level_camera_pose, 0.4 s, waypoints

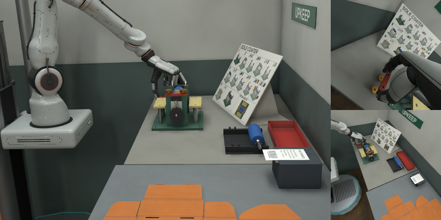R -8 468 1821, 0 100 -1, 100 0 2, 72, tips 22 19 177, 33 106 177, 9 118 179, -15 60 80, -31 59 72. Base. Camera 532, -1 28 96, 100 5 0
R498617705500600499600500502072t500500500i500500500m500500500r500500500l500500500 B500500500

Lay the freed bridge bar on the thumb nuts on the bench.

R497626707500600499600500502074t500499500i500501500m500501500r500499500l501500500
